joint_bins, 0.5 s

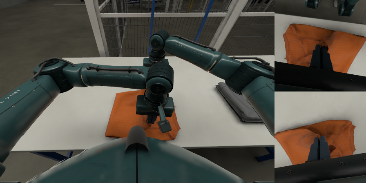R joints 79 21 -76 80 78 -97 -119, 523 -83 959, 1 1 -100, -8 -100 -2, 3. L joints 79 5 -85 111 82 -98 99, 299 -54 960, 0 1 -100, 9 100 1, 3. Torso joints 411. Base. Head 0 48. Camera 108 -1 1337, 67 0 -74, 0 -100 0

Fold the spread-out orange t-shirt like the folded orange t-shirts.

128 129 128 129 128 128 128 0 128 127 128 127 128 128 128 0 128 128 125 128 128 128
